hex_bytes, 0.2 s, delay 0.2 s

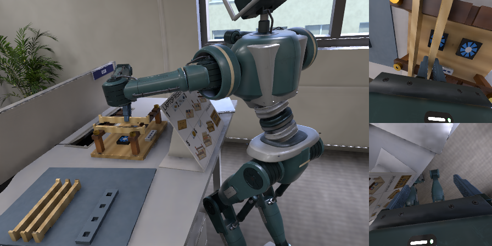R 207 396 1287, 0 100 0, 82 0 57, 110. L -297 467 1078, -5 98 -21, 23 22 95, 13. Base. Camera 605, -4 43 90, 100 9 0

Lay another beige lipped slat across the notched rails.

8008008008008008000007E3810828800800800F20800800800
